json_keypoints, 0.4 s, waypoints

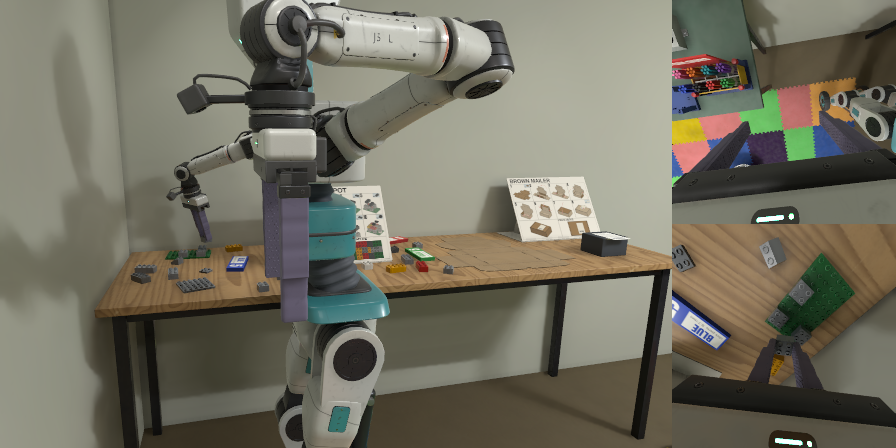R 294 -729 855, -23 -12 -97, 47 -88 -1, 31. L 185 597 1092, 0 0 -100, 0 -100 0, 128. Base. Camera 253 1077 1257, -25 -95 -20, -97 25 1
{"right": {"points": [321.7, -714.6, 971.1, 281.9, -706.2, 855.4, 305.8, -750.9, 855.0]}, "left": {"points": [185.6, 596.9, 1211.5, 185.5, 522.9, 1091.5, 185.5, 670.9, 1091.5]}, "base": [0.0, 0.0, 0.000]}

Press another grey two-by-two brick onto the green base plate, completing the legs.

{"right": {"points": [352.5, -720.3, 970.3, 327.1, -741.9, 854.6, 344.3, -752.5, 854.5]}, "left": {"points": [185.9, 596.9, 1211.2, 185.9, 522.9, 1091.2, 185.9, 670.9, 1091.2]}, "base": [-0.2, 0.0, 0.000]}
